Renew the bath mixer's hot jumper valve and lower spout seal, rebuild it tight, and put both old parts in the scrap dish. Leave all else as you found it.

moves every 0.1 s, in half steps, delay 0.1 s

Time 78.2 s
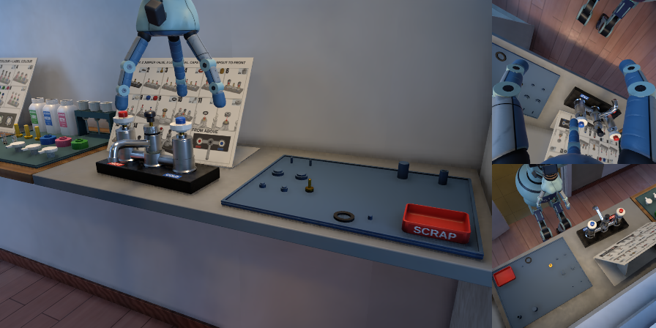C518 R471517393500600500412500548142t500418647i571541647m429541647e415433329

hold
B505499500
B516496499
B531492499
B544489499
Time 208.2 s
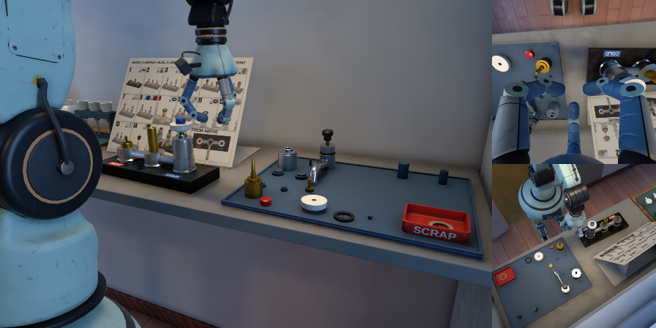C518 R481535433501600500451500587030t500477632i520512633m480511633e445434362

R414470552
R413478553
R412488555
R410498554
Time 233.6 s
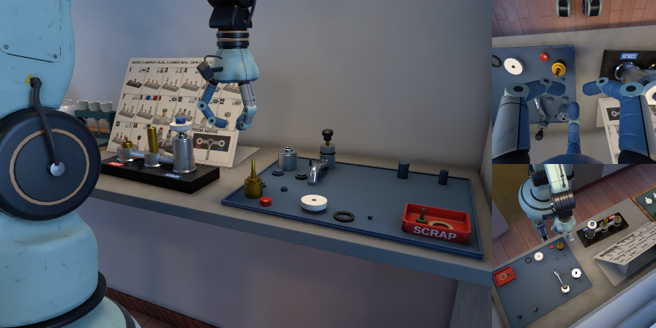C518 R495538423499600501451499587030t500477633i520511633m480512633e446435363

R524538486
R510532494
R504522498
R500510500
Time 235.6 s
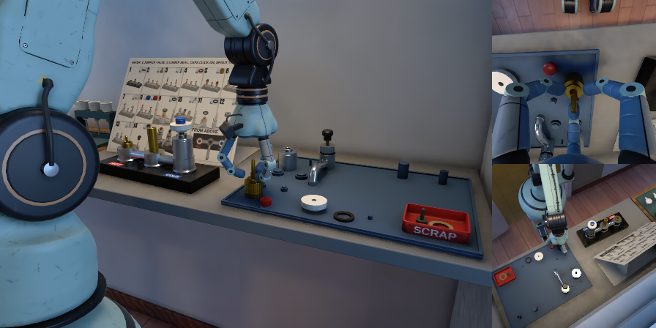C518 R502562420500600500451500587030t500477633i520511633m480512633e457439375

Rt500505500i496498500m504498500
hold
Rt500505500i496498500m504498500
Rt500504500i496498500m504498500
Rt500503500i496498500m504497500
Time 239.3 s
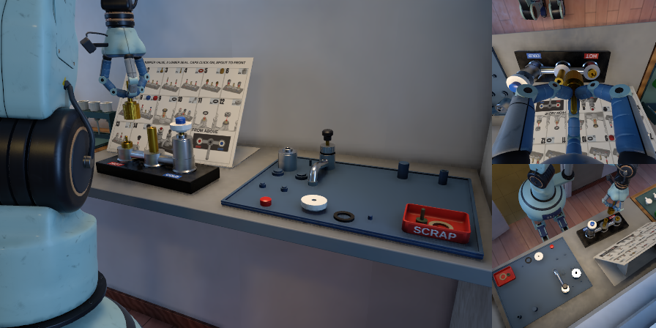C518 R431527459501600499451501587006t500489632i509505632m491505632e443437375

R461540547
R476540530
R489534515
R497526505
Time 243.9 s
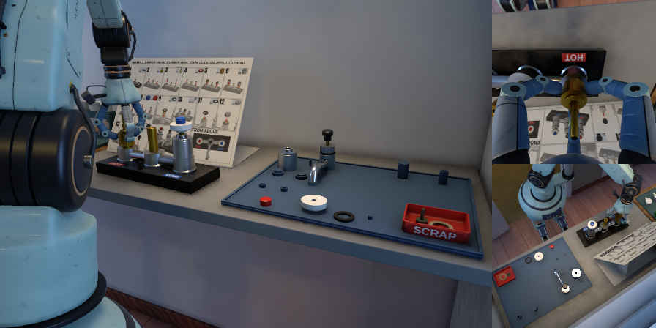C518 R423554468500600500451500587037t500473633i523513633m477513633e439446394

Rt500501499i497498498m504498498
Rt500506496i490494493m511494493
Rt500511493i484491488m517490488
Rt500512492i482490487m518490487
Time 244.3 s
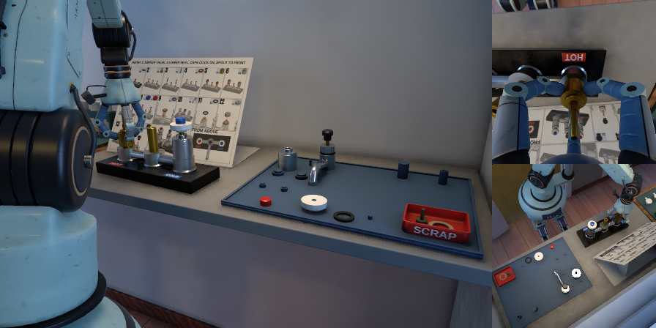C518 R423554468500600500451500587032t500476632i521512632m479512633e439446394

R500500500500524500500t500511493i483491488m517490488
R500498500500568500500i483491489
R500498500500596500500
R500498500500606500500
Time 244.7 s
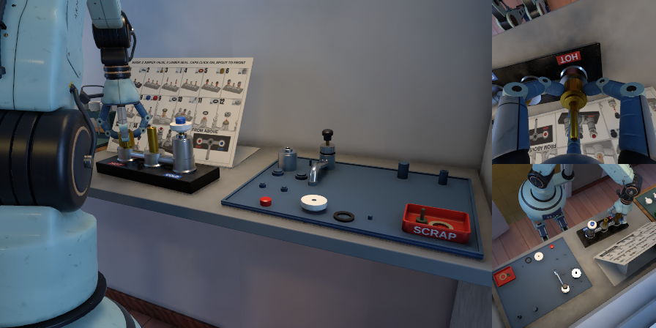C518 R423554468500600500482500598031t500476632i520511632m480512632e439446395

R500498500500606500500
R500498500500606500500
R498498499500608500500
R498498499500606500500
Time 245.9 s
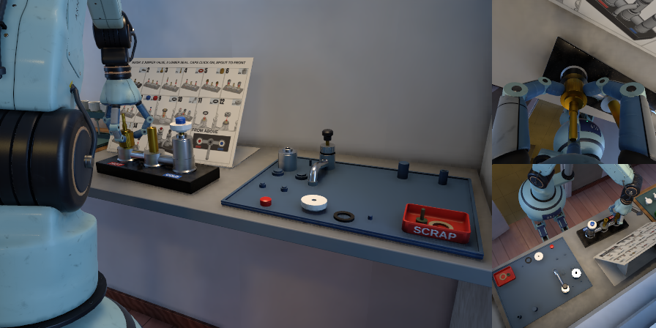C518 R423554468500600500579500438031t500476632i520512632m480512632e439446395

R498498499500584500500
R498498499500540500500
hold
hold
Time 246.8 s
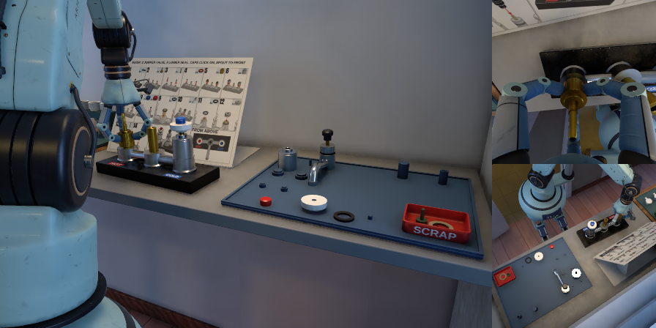C518 R423554468500600500544500410034t500475632i522512633m479512633e439446395

R500500500500418500500t500493500i505503500m494504500
R500500500500400500500t500496500i505503500m496503500
R500500500500398500500i503502500
R500500500500398500500i501501500
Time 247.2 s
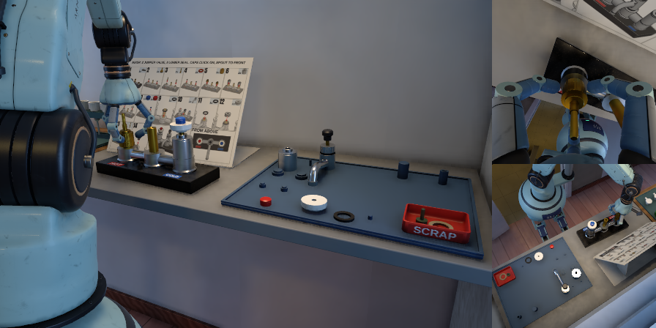C518 R423554468500600500588500452046t500469632i527515632m473515633e439446395

R500500500500398500500
R500500500500396500500
R501500498500398500500
R501500498500398500500
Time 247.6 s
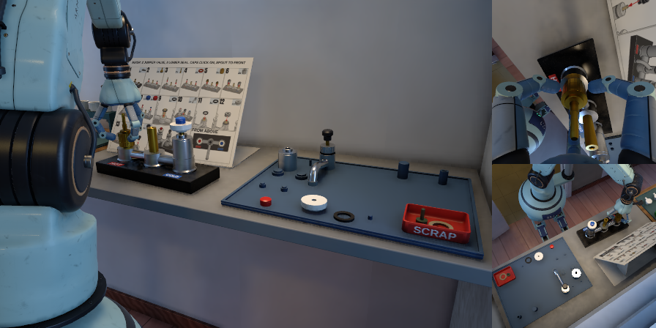C518 R423554468500600500596500528046t500469632i527516632m473516633e439446395

R500500500500398500500
R499500502500396500500
R500500500500396500500
R500500500500398500500
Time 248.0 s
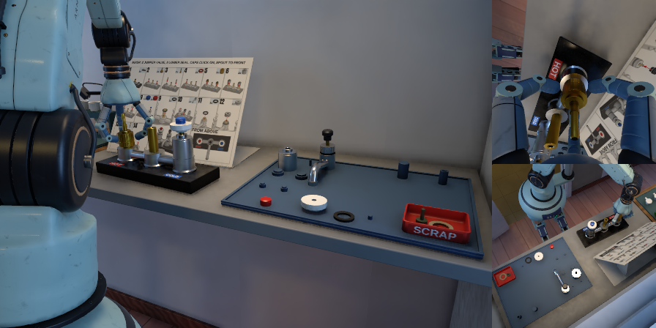C518 R423554468500600500549500587046t500469632i527516632m473516633e439446395

R500500500500398500500
R500502500500398500500
R500500500500398500500
R500500500500396500500
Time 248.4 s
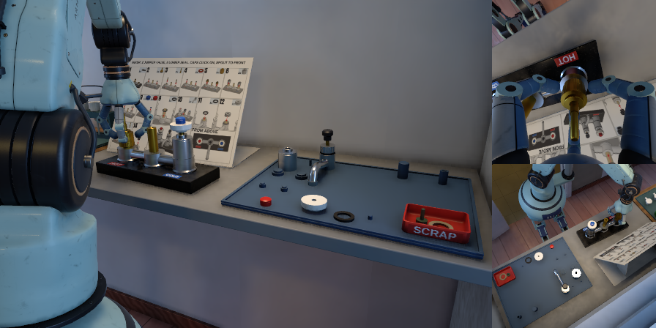C518 R423554468500600500474500596046t500469632i527516632m473516633e439446394

R500500500500398500500
R500500500500398500500
R500500500500398500500
R500500500500396500500
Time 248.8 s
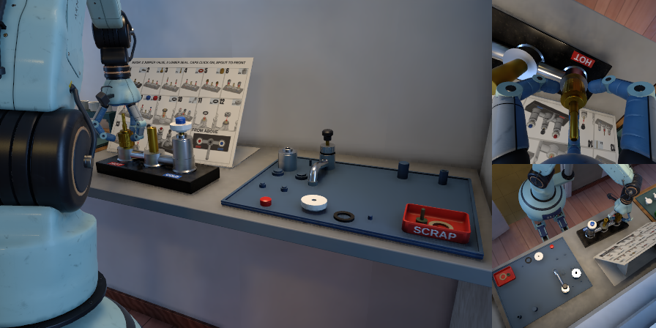C518 R423554468500600500409500542046t500469632i527516632m473516633e439446394

R500500500500396500500
R500500500500398500500
R500500500501398498500
R500500500501400498500
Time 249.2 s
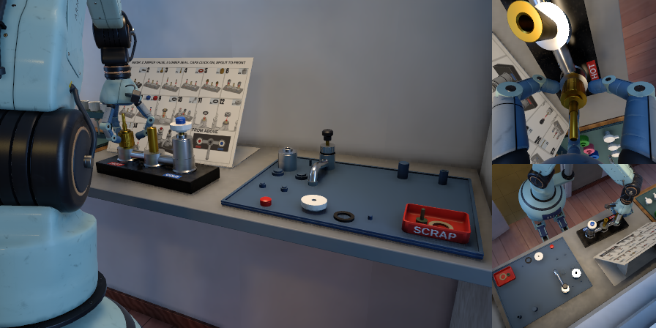C518 R423554468500600500406500465046t500469632i527516632m473516633e439446395

R500500500500398500500
R500500500500396500500
R500500500500398500500
R500500500500398500500
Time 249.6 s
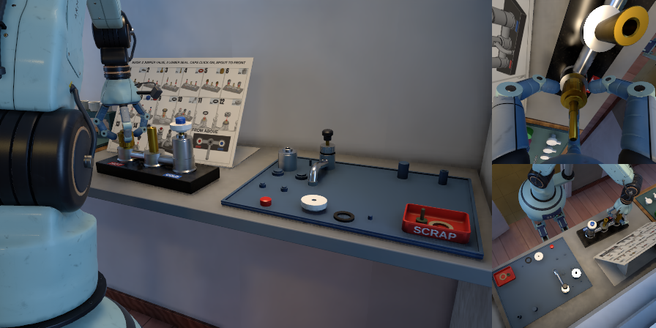C518 R423554468500600500449500414046t500469632i527516632m473516633e439446395

R500500500500406500500
R500500500500440500500
hold
hold
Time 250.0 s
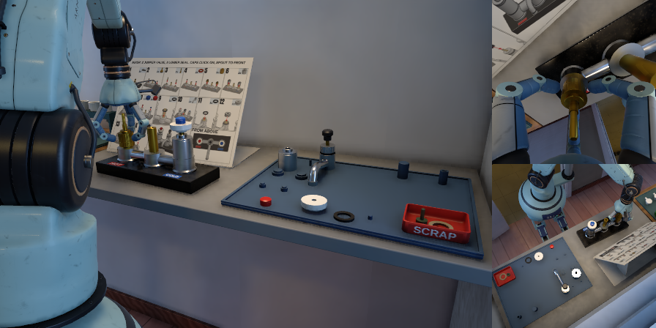C518 R423554468500600500502500400046t500469632i527516632m473516633e439446395

R500500500500500500500
hold
Rt500504501i496498500m504497500
hold
Ri496498500m504497500
Rt500505500i496497500m504498500
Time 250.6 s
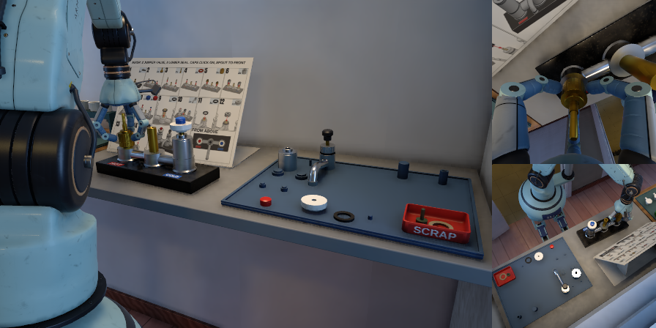C518 R423554468500600500502500400039t500473633i524514632m476513633e439446395

Rt500505500i496497500m504498500
Ri496497500m504498500
Rt500498500i500501500m502499500
Rt500503497i493496496m507496496
Rt500509494i487492491m513493491
Rt500512493i484491489m515491489
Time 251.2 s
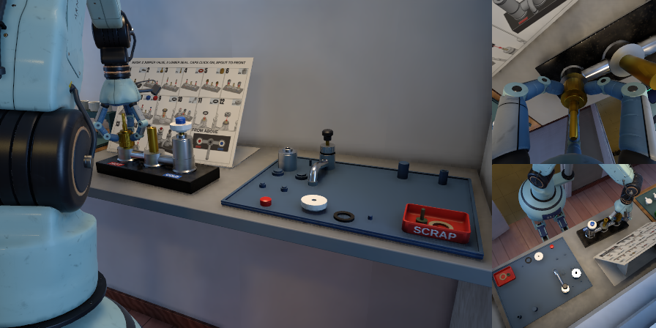C518 R423554468500600500502500400032t500475632i521512632m480511633e439446395

R500498500500506500500t500508496i488493493m511494493
R500498500500544500500
R500498500500584500500
R500498500500600500500t500508496i487493493m512493493
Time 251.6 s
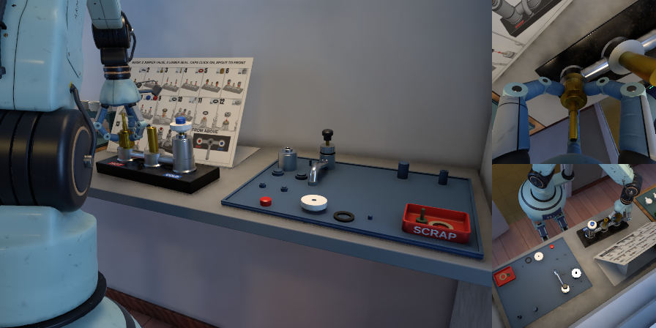C518 R423554468500600500480500402031t500476632i520511632m480511632e439446395

R500498500500602500500t500510495i486492491m514492491
R500498500500604500500t500511494i484491490m515491490
R500498500500602500500t500512493i484490489m516491489
R500498500500602500500
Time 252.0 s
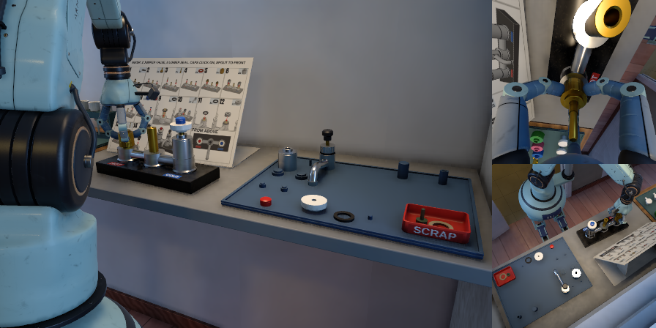C518 R423554468500600500423500437030t500476632i520511632m480511632e439446395

R500498500500604500500
R500498500500604500500
R500498500500604500500
R501498498500604500500
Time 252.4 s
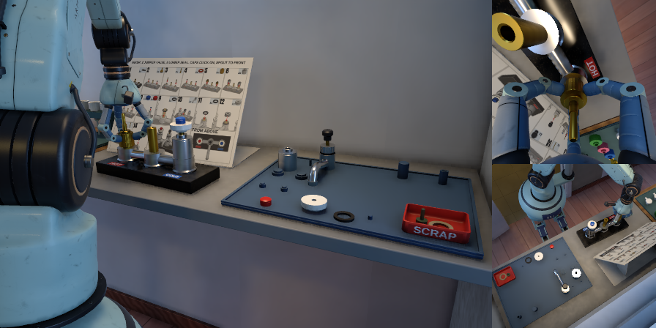C518 R423554468500600500400500510030t500476632i520511632m480511632e439446395

R501498498500604500500
R501498498500602500500
R501498498502602501500
R498498499502602501500
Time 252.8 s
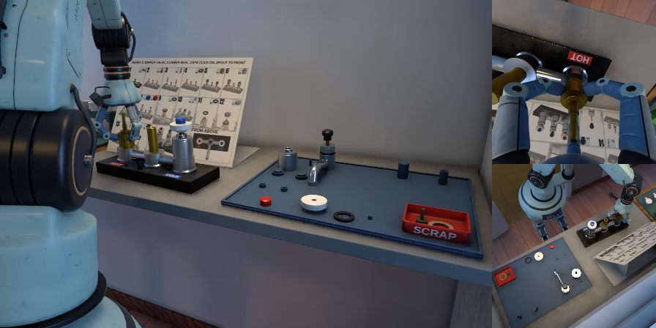C518 R423554468501600500436500577030t500476632i520512632m480511632e439446395

R498498499500604500500
R498498499500602500500
R498498499500604500500
R498498499500604500500
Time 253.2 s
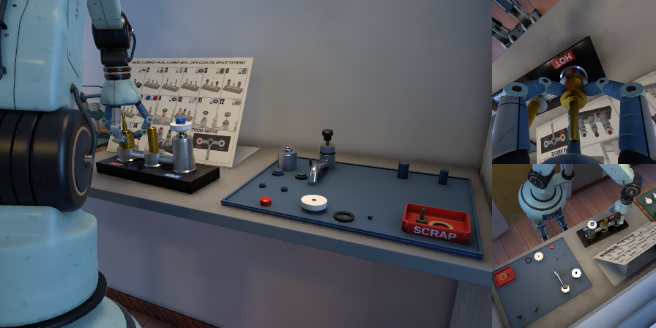C518 R423554468500600500509500600030t500476632i520512632m480511632e439446395

R498498499500604500500
R498498499500602500500
R498498499500604500500
R498498499500604500500
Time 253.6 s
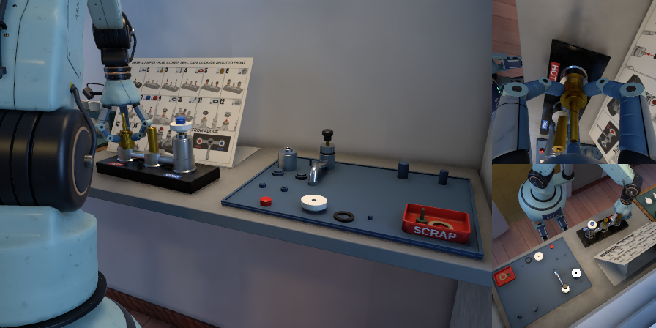C518 R423554468500600499577500564030t500476632i520512632m480511632e439446395

R498498499501604498500
R498498499501602498500
R498498499500602500500
R498498499500602500500
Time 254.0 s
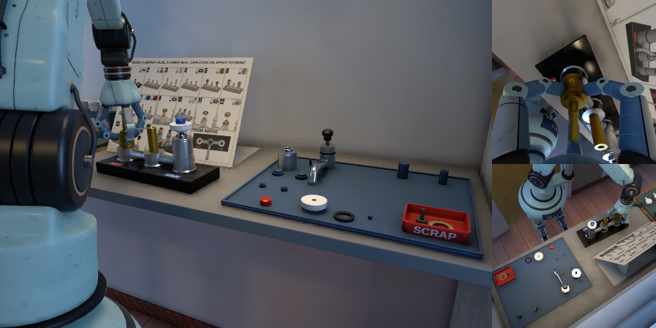C518 R423555468500600500598500482030t500476632i520512632m480511632e439446395

R498498499500604500500
R500498500500604500500
R499498502500596500500
R499498502500560500500
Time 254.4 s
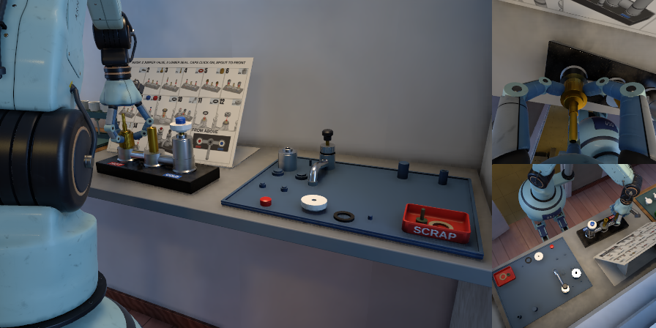C518 R423555468500600500564500424030t500476632i520512632m480511632e439446395

Rt500511494i485489489
hold
R500498500500500500500
hold
Rt500509495i488491492m513493492
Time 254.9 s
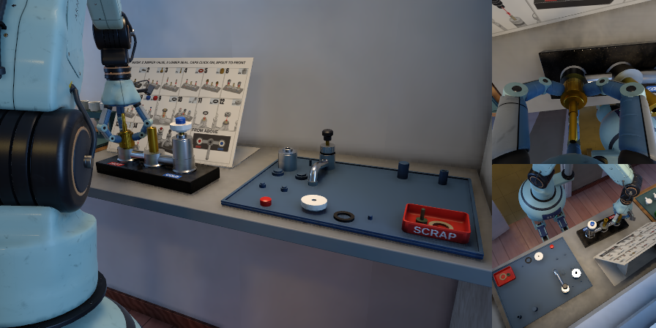C518 R423555468500600500542500409030t500476632i520511632m480511632e439446395

R499498502500498500500t500503499i496497498m505497498
R499498502500496500500t500499500i501500500m499500500
Rt500497500i503502500m497502500
R500500500500490500500t500495500i504502500m496502500
R500500500500454500500t500493500i506503500m494504500
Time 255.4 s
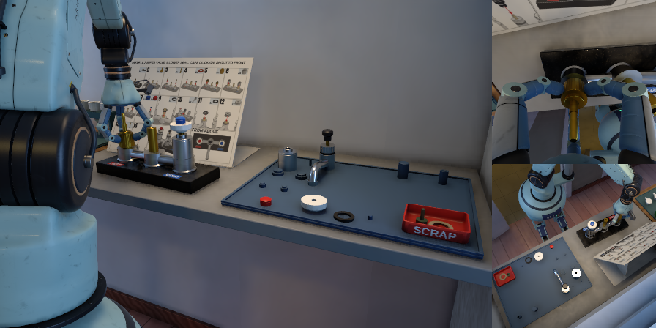C518 R423554468500600500544500410035t500474632i522513632m478512633e439446395

R500500500500416500500t500495500
R500500500500400500500t500498500i503502500m497502500
R500500500500398500500
R500500500500398500500
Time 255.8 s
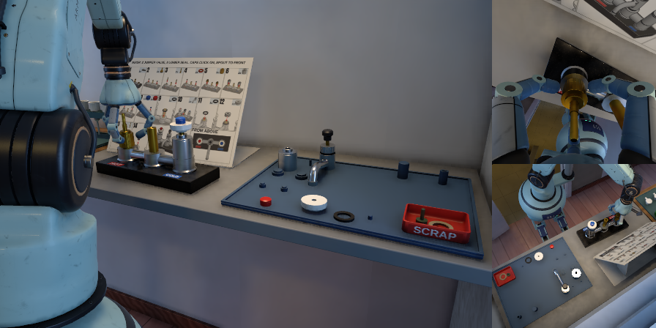C518 R423554468500600500588500452046t500469632i527516633m473515633e439446395

R500500500500398500500
R500500500500398500500
R500500500500398500500
R500500500500396500500
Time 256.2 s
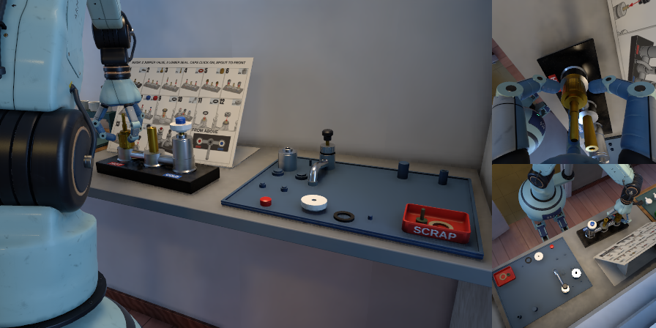C518 R423554468500600500596500528046t500469632i527516632m473515633e439446395

R500500500500398500500
R500500500500398500500
R500500500500398500500
R500500500500398500500
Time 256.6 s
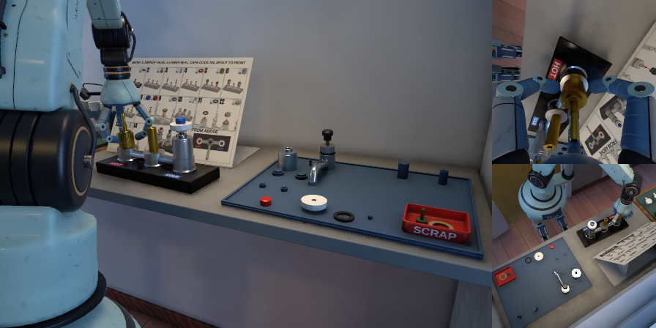C518 R423554468500600500549500587046t500469632i527516632m473515633e439446395

R500500500500398500500
R500500500500398500500
R500500500500398500500
R500500500500396500500
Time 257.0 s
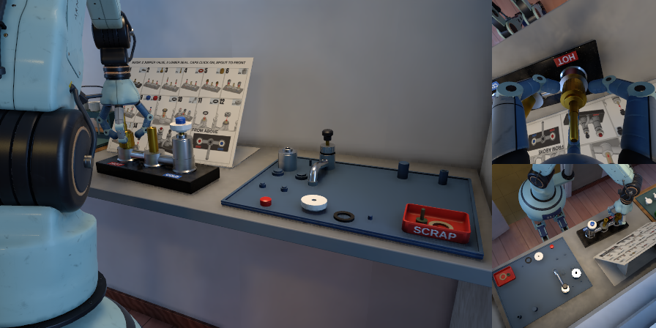C518 R423554468500600500474500596046t500469632i527516632m473515633e439446395

R500500500500398500500
R500500500500398500500
R500500500500396500500
R500502500500398500500
